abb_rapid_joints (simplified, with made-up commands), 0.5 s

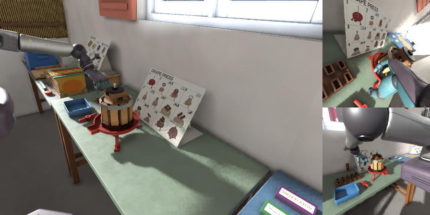R joints -79 82 -78 88 47 59 68, 533 200 162, 1 -1 -100, 46 -89 1, 48, tips 15 15 124, 24 79 125, 6 78 125, -10 40 66, -21 39 60. Torso joints 740. Base. Camera 199 -724 569, 56 69 -46, 79 -61 5
MoveAbsJ [-79.0,82.4,-77.7,88.4,46.7,59.2,68.0], v10, fine, tool0;
g_MoveTo 48.4;
Set_thumb [14.9,15.2,124.5];
Set_index [24.0,78.8,125.2];
Set_middle [6.2,78.3,125.1];
Set_ring [-9.9,40.5,65.9];
Set_little [-21.1,38.7,59.8];
Set_torso [740.0];
Set_base [0.0,0.0,0.0];

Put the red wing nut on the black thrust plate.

MoveAbsJ [-87.6,90.9,-70.4,90.1,51.3,63.0,87.8], v300, fine, tool0;
g_MoveTo 45.8;
Set_thumb [15.4,16.3,124.2];
Set_index [23.5,77.5,125.5];
Set_middle [6.2,77.2,124.8];
Set_ring [-9.9,40.5,65.0];
Set_little [-20.9,39.2,58.9];
Set_base [0.1,-0.1,0.0];
